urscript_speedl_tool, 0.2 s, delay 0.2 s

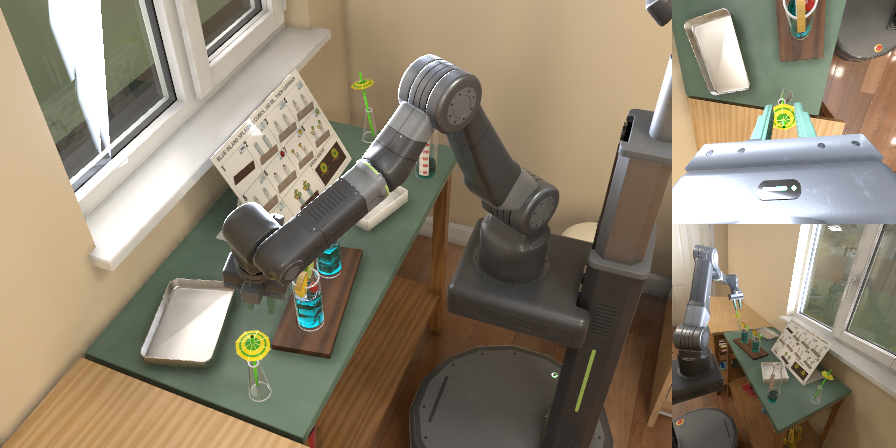R -195 968 861, -8 98 20, 96 13 -23, 29. Base. Camera 1220, -4 67 74, 100 6 0

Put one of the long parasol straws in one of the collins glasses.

speedl(in_tool([-0.058, -0.005, 0.021, 0.00, -0.02, 0.01]), a=5)
rq_move(187)
set_base([0.000, 0.000, 0.00])
